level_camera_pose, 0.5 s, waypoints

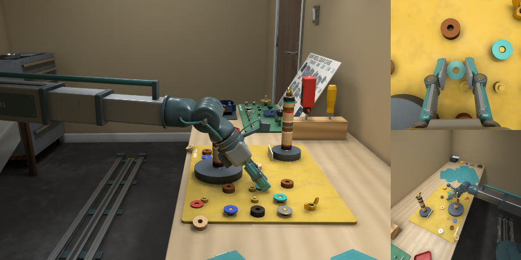R 161 397 800, 60 80 1, 2 0 -100, 29. Base. Camera 424, -1 30 95, 100 3 0
R540599450560580501502500400029 B500500500

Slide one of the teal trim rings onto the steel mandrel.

R533575454560580501502500400022
